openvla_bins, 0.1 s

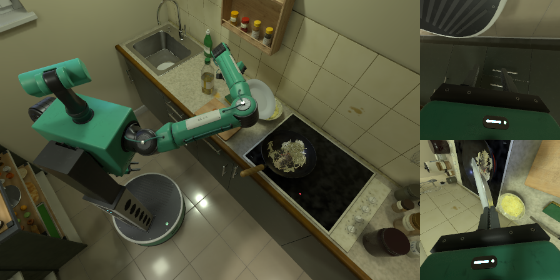R 181 -283 1139, 62 63 47, -65 7 75, 3. L -584 212 1776, 74 4 67, -40 -77 49, 51. Base. Camera 2084, 0 -51 -86

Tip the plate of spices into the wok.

111 113 131 127 125 114 0 128 128 128 128 128 128 117 128 128 128
